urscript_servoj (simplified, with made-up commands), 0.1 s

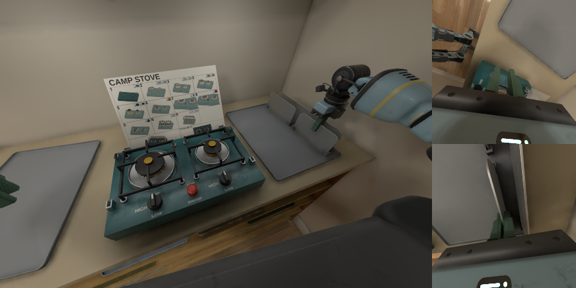R joints 104 62 -76 68 -95 93 -4, 542 -532 81, 0 2 -100, 15 -99 -2, 3. L joints 127 71 -79 124 -72 107 -11, 370 329 222, 0 0 -100, 92 38 0, 18. Torso joints 438. Base. Head -13 46. Camera 175 -18 471, 68 -15 -72, -22 -98 0
right: servoj([1.8141, 1.0876, -1.3311, 1.1876, -1.6564, 1.6289, -0.0665])
right: rq_move(249)
left: servoj([2.2094, 1.2352, -1.3733, 2.1716, -1.2593, 1.8672, -0.1851])
left: rq_move(214)
set_torso([0.438])
set_base([0.000, 0.000, 0.0000])
set_head([-0.2195, 0.8034])

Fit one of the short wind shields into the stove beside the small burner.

right: servoj([1.8433, 1.0871, -1.3217, 1.1893, -1.6583, 1.6669, -0.0632])
right: rq_move(255)
left: servoj([2.2093, 1.2364, -1.3732, 2.1724, -1.2592, 1.8670, -0.1857])
